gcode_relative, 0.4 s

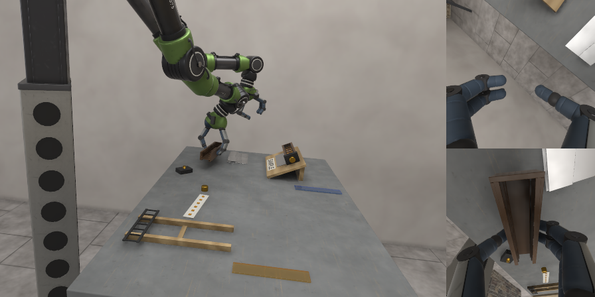R 438 72 55, -15 -17 -97, 74 -67 1, 38, tips 0 -25 144, 12 30 146, -12 30 146. L 704 221 160, 44 0 -90, -90 0 -44, 42, tips 0 30 129, 12 -29 130, -12 -29 130. Base. Camera -56 -1065 408, 41 87 -27, 91 -41 7

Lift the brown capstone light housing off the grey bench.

T1 G91 G1 X8.1 Y13.8 Z26.9 A16.6 B-13.9 C18.7 S22.8
T2 G91 G1 X0.0 Y0.0 Z0.0 A0.0 B0.0 C0.0 S42.2
